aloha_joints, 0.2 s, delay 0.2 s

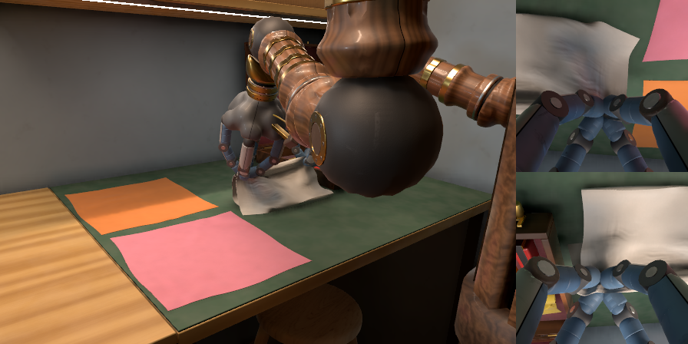R joints -22 -6 6 114 2 -86 -39, 566 -89 82, 35 14 -93, 50 81 31, 9, tips 0 -16 176, 12 -1 175, -1 13 175, -11 1 174. L joints 7 -11 -25 117 -9 -85 -20, 535 91 80, 38 -3 -93, -75 58 -32, 3, tips 0 13 177, 10 2 176, 1 -10 175, -12 -2 177. Torso joints 528. Base. Camera -223 471 324, 85 -46 -28, -47 -88 3
[0.125, -0.185, -0.443, 2.041, -0.160, -1.490, -0.350, 0.02, 0.000, 0.013, 0.177, 0.010, 0.002, 0.176, 0.001, -0.010, 0.175, -0.012, -0.002, 0.177, -0.392, -0.102, 0.098, 1.985, 0.040, -1.499, -0.677, 0.05, 0.000, -0.016, 0.176, 0.012, -0.001, 0.175, -0.001, 0.013, 0.175, -0.011, 0.001, 0.174, 0.528, 0.000, 0.000, 0.000]

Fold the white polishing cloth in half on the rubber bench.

[0.141, -0.096, -0.433, 1.927, -0.095, -1.493, -0.350, 0.00, 0.000, 0.006, 0.173, 0.003, 0.000, 0.172, 0.000, -0.004, 0.171, -0.003, 0.000, 0.172, -0.378, -0.014, 0.110, 1.852, 0.057, -1.490, -0.708, 0.00, 0.000, -0.012, 0.174, 0.007, 0.000, 0.172, 0.000, 0.006, 0.171, -0.008, 0.000, 0.172, 0.528, 0.000, 0.000, 0.000]
